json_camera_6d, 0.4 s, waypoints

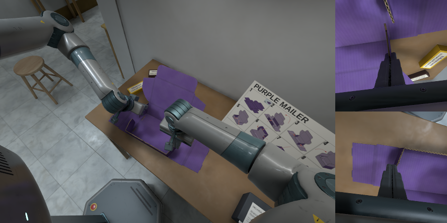R 41 145 694, 3 53 84, -86 -42 29, 0. L -119 -26 848, 31 4 95, -86 -42 29, 2. Base. Camera 1568, -3 -53 -84
{"right": {"position": [0.041, 0.145, 0.694], "rotation": [-0.507, 0.735, -0.450, -0.862, -0.417, 0.290], "gripper": 0.000}, "left": {"position": [-0.119, -0.026, 0.848], "rotation": [-0.412, 0.906, 0.095, -0.858, -0.421, 0.294], "gripper": 0.002}, "base": [0.000, 0.000, 0.000]}

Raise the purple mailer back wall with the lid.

{"right": {"position": [0.149, 0.176, 0.668], "rotation": [-0.507, 0.735, -0.451, -0.862, -0.417, 0.289], "gripper": 0.005}, "left": {"position": [-0.129, -0.003, 0.846], "rotation": [-0.273, 0.860, 0.432, -0.859, -0.420, 0.293], "gripper": 0.000}, "base": [0.000, 0.000, 0.000]}
